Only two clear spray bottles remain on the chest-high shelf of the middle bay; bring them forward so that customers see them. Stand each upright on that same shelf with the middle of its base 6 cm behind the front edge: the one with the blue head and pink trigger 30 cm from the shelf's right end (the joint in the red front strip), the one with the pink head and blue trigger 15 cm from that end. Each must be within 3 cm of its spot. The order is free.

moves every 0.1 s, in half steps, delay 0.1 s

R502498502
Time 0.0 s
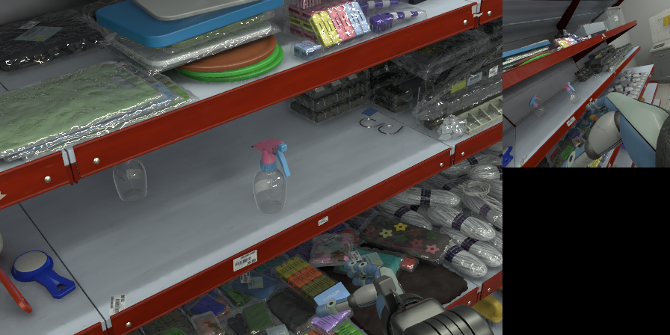C533 R522661417420540545550505586081t513490603i518589604m503590605r489590602l476588586e575735329

R502500508
R504504518
R505510536
R507514556500500502500
R508520576502500502500
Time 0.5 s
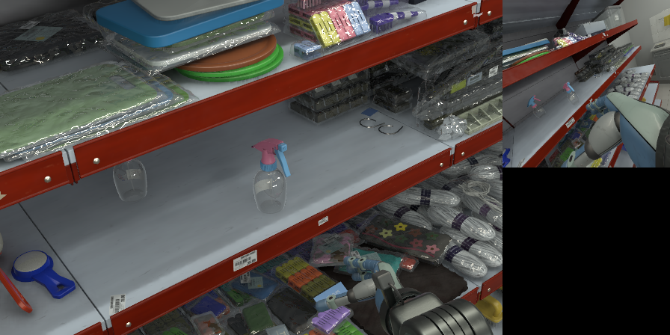C533 R523664426420539545550504586081t513490603i518589604m503590605r489590602l476588586e575734330

R508526590502502502500
R510528596502502502500
R510528598
R510528600502500502500
R510528598502502502500
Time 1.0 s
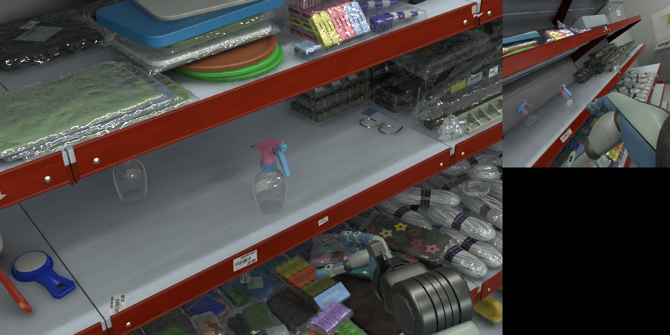C533 R525671450420538546551503586081t513490603i518589604m503590605r489590602l476588586e577728335

R510528598502502502500
R510528598502502502500
R510528600502502502500
R510528598502500502500
R510528596502500502500e495460544
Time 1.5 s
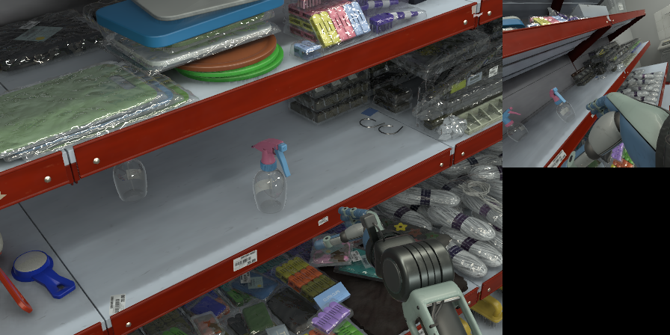C533 R527679476420536547551502586081t513490603i518589604m503590605r489590602l476588586e578718345

R510528598502502502500e485460548
R508528596502502502500e482458551
R506528599502502502500e490456559
R500528598502502502500e499456566
R494528597502500502500e501454573
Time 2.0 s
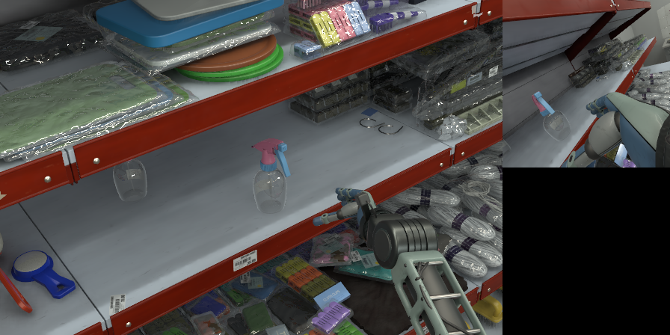C533 R528687503420535549552501585081t513490603i518589604m503590605r489590602l476588586e576706361

R486524589502500502500
R478520572
R476514552
R482506530
R488502513502500502500
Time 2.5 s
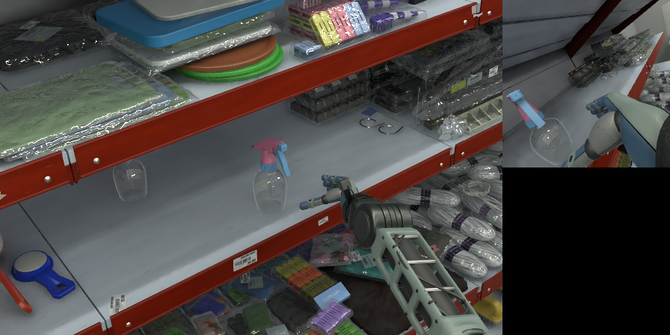C533 R522692521420534549552500585081t513490603i518589604m503590605r489590602l476588586e574698375

R496500503
hold
R502498500
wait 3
R504496497
hold
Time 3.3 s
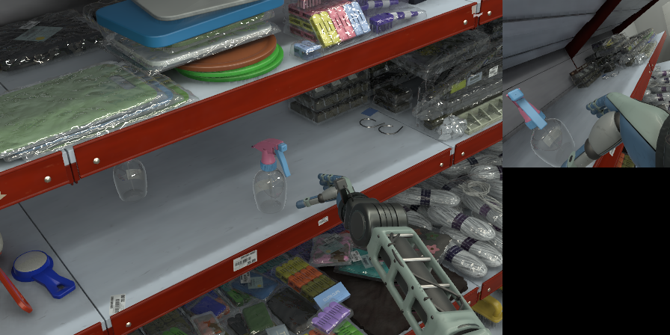C533 R522692521420533549552500585081t513490603i518589604m503590605r489590602l476588586e574697376

hold
R500498500
R491500504500502500500
R480504510500504500500
R461508520500506500500
R445512530500506500500
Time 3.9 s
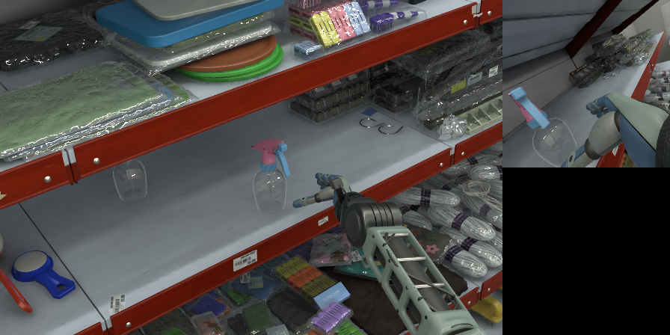C533 R517693524421533551554500584081t513490603i518589604m503590605r489590602l476588586e568697377

R442512535
R448510533500504502500
R453508530
R461508527500502500500
R471504518
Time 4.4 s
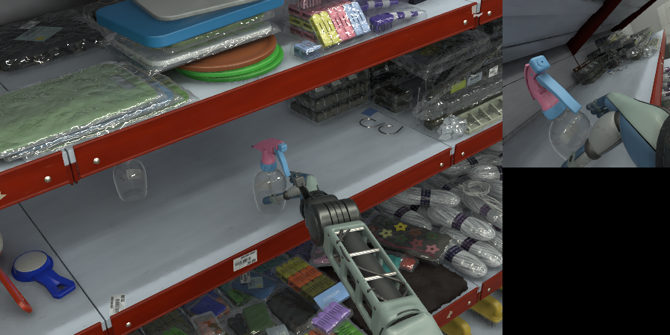C533 R503696532422533554557500582081t513490603i518589604m503590605r489590602l476588586e555695386

R480502512
R491500506
hold
hold
Rt500504501i500496501m500496500r500496500l500497502
R502498500i500495501m500495500r500495500
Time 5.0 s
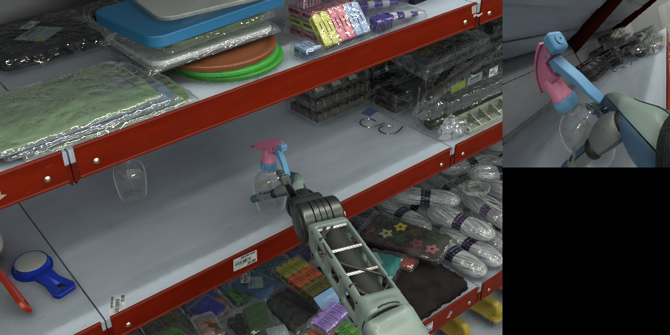C533 R500697534423533554557500582081t513490604i518588605m503589605r489589602l476587586e553694388

Ri500494501m500495500r500495500l500497502
Rt500506500i500495500m500495500r500495500l500496502
Rt500506500i500495500m500495500r500495500
Rt500505500i500496500m500495500r500495500l500497502
Rt500505500i500495500m500495500r500495500
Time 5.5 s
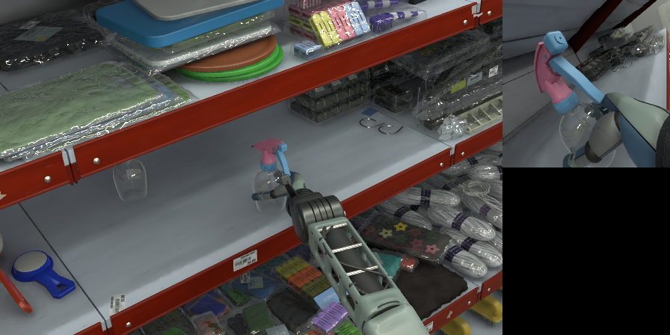C533 R500697534423533554557500582068t513499604i518579605m503580605r490580602l476582589e553694388

Rt500506500i500495500m500495500r500495500l501497501
Rt500503500i500501500m500495500r500495500l501495502
Rt499500500i500501500m500495500r500495500l500494502
Rt500507501i500496500m500499500r500496500
Rt501520500i500489501m500496500r500498500
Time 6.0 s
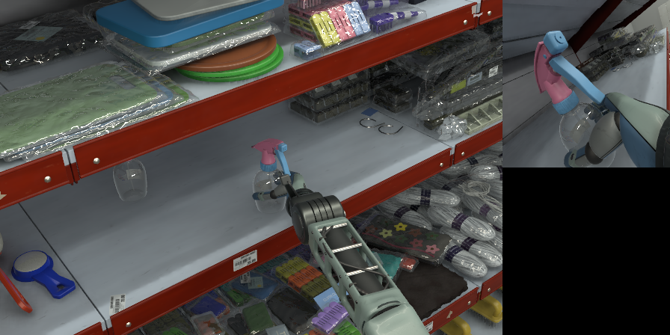C533 R500697534423533554557500582064t513500604i518577605m503576605r490574602l477573592e553694388

Rt502533497i500484500m500494500r500497500
Rt502534495i500483499m500492499r500496500
R502496500m500491499
R502492500
R502486498t500531496i499482500
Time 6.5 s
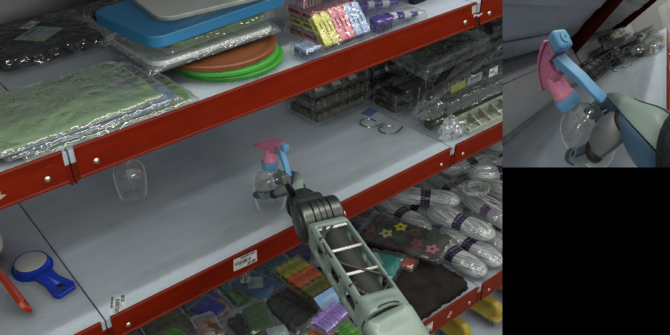C533 R500696534423533554557500582061t514504605i518577605m503577605r489575602l477573592e553694388

R505476495
R509468494
R511474494
R509482494
R505490497
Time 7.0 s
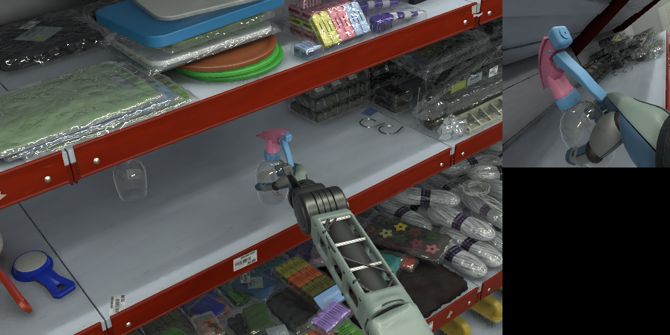C533 R501690533423533554557500582060t513504605i517577605m503577605r489575602l477573592e554694387

hold
hold
hold
R511498504500502500500
R522498510500504500500
R541498522500508500500
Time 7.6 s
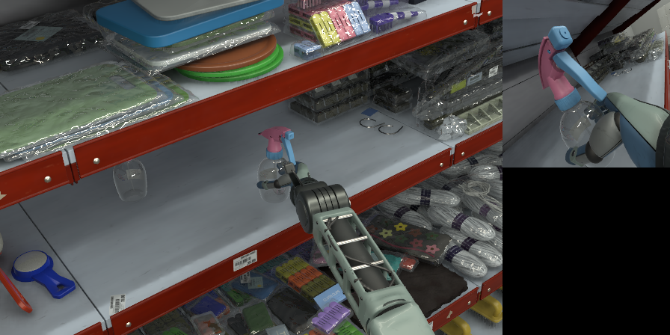C533 R504690535424533556559500581060t513504605i517577605m503577605r489575602l477573592e554694388

R558498533500512500500
R572498542500516500500
R583498546500518500500
R588498549500518500500t499530496i500482500m501490499r501495500
R590498551500520500500
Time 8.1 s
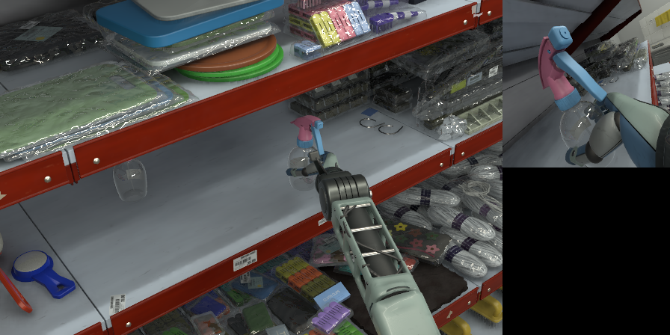C533 R523690546432533565569500572060t513504605i517577605m503577605r489575602l477573592e552693394

R590498551500520500500
R588498549500518500500
R588498551500520500500
R588498551500520500500
R588498549500520500500
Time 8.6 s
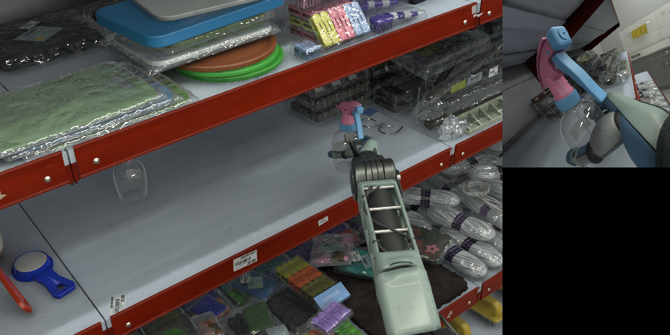C533 R550690562446534577582500557060t512504605i518576605m504577605r490575602l477573592e550691405

R588498551500520500500
R584498550502518500500t502530496r500495500
R579502545502516500500
R560514533500514500500
R539526521500510500500
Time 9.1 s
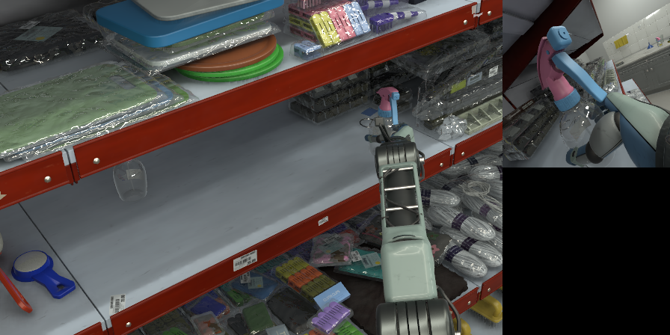C533 R569693574459534585590500544060t512504605i517576605m504576605r490575602l477573592e551689419

R522526510
R511520502
R504516499
R502512498
R502506498
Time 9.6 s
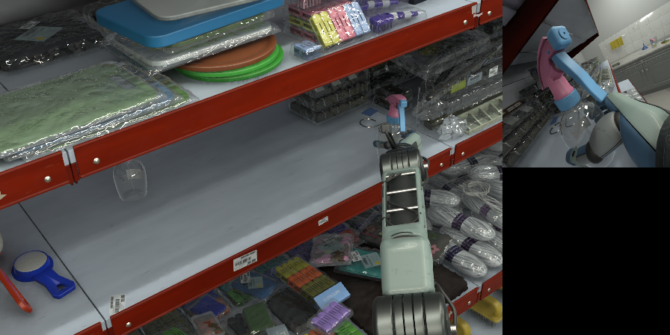C533 R571697576460533585590500543060t513504605i518576605m504576605r490575602l477573592e550689420

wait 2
Rt500528497i499488500m499492499
Rt500514501i499499499m499498499r500498500l500501499
Rt501492500i500516495m499513496r500505500l500504498
Rt502471490i500527489m500524492r500523494l498519491
Rt499467486i500529486m500531487r500532487l498527484
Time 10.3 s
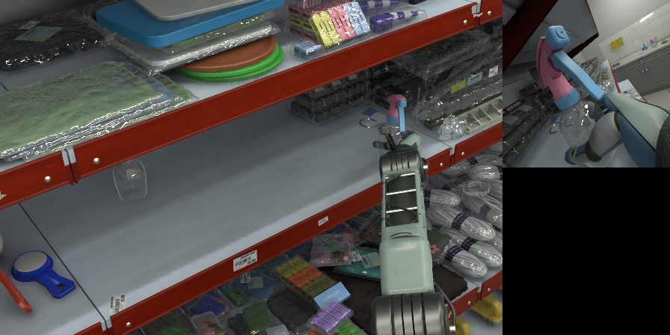C533 R571698576460533585590499543070t514502605i518585603m503583603r490578602l477576591e550689420

Rt498475486r500526488l498525482
R502498498t498488490i500509494l499514486
Rm500504497r500507495
Ri500501499
R503496493t500499499
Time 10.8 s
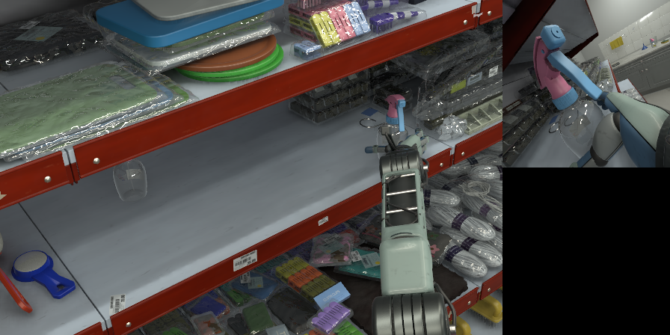C533 R571698576460533585590500543081t513470590i518610590m503611591r490610589l475602573e550689420

R507494484
R512492477
R514492470500500502500
R517492466
R519490461
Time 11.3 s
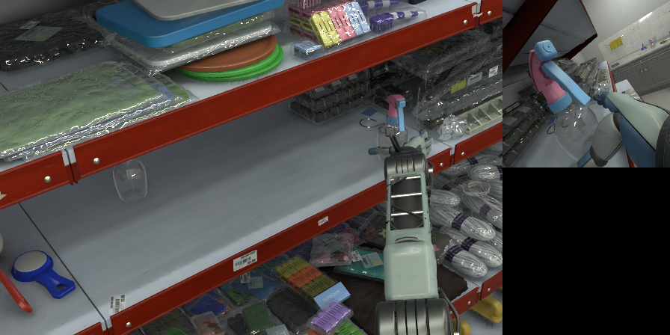C533 R574697571459533585590500543081t513469589i518610590m503611591r490611587l475603573e551689415

R520488459502500500500l500502497
R523488454
R519484445t500502502i500499501m500499501r500498502l500502498
R513482434500496500500t500506504i500497502m500498501
R493484436500490500500t500504504i500495504m500495504r500495504l501498502
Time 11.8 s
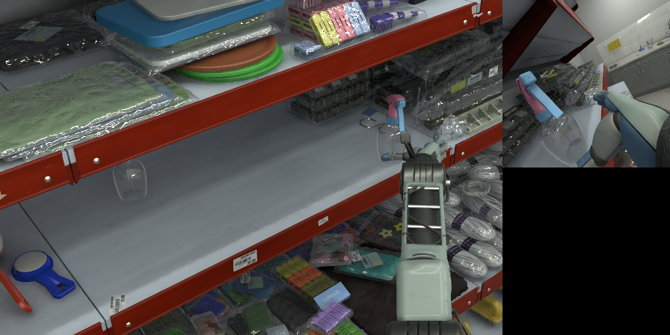C533 R579693556458532585590500544081t513471591i518609590m503610591r490610589l475604572e553691402

R465488450498484500500t500503503m500495504r500495504
R436490466498478498500t500507506i500490508m500489508r500489508l501496504
R415494483495474497500t500505505i499500500m501500500r500495504l501497503
R402496492495472497500t500505503i500497501m500499500r500496503l501497504
R401496494495470497500t500499499i500495503m500495503r500496503
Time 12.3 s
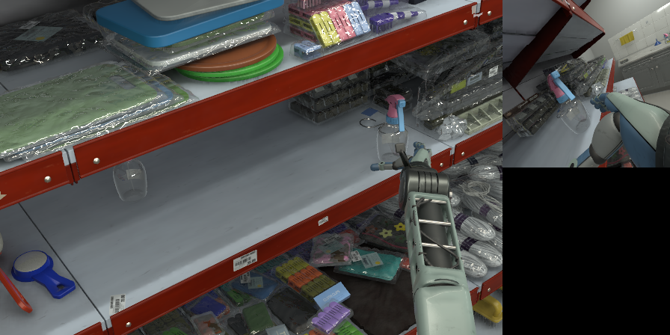C533 R562692548444535575580500559081t513479598i517602596m504603597r490601596l476599576e561692393

R399496494495470497500t500499499i500497503m500496503l500496504
R401498494497472496500t500501500i500498502m500496503l500496503
R399498494497472496500t500503502i500497502m500497502
R398496492497472496500t500504502m500497502l500499501
R396496493497472496500t500506503m500499500
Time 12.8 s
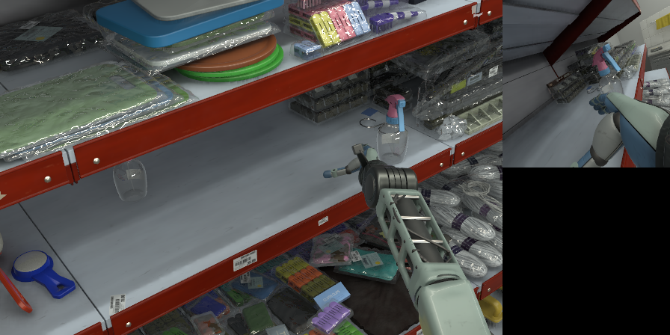C533 R531692546426540555560500580081t513481598i518597599m503597601r490597598l476594581e568690396

R401496494497474496500t500515505i500492503m500496501
R399496494497476496500t500501501i500501500m500501500
R399496494497478496500t500506502i500496502m500498501
R396496493497478496500t500493498i500503499m500501501
R396496493499480496500t500495498
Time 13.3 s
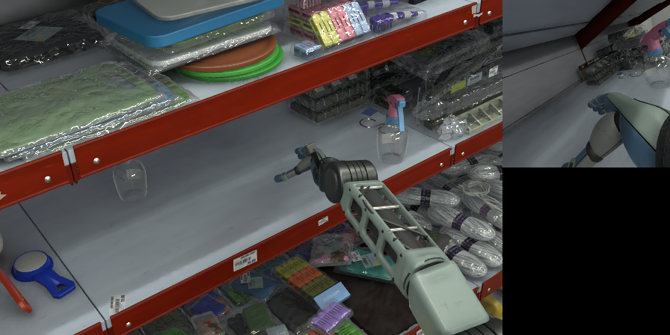C533 R505691544419544538542500591081t513489602i518594601m503596601r490597598l476594581e570688406

R398496492499484496500
R398496492499486496500
R398498492499490496500
R398498492497494495500
R403498494
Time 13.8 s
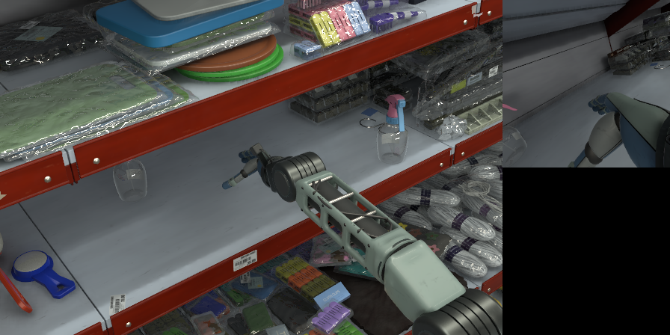C533 R476691542417548527530500595081t513483600i518596600m503597602r490597598l476594581e566687420

R414498497500500498500
R419500503
R424500508500500498500
R440502508
R461502508e493508555
